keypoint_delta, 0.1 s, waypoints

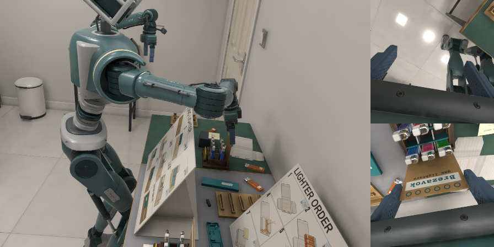R 248 573 1053, 22 98 0, 1 0 100, 99. L -151 427 1565, 0 100 0, 36 0 -93, 110. Base. Camera 708, 5 46 89, 99 -11 0

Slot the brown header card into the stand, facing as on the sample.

R501508500498499506498500495 L500500500 B500500500
